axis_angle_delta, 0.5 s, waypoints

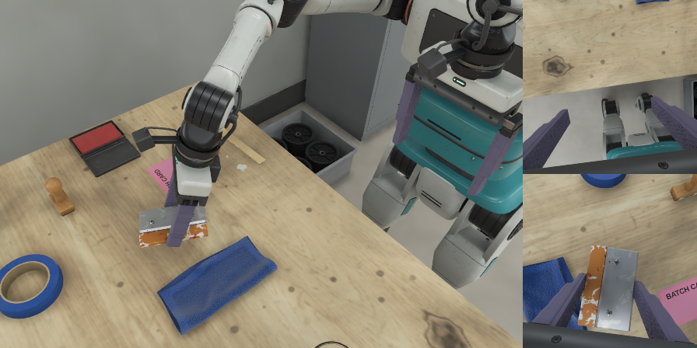R 686 -169 73, 29 -15 -95, -47 -88 0, 74. L 358 102 238, 0 0 -100, 0 -100 0, 128. Camera 875 319 720, -43 -54 -72, -78 62 0

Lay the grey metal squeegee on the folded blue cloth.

right position: -1.2 10.5 -1.5; rotation: -0.02 -0.10 1.00 26.9; gripper: 6.4
left position: 0.0 0.0 0.0
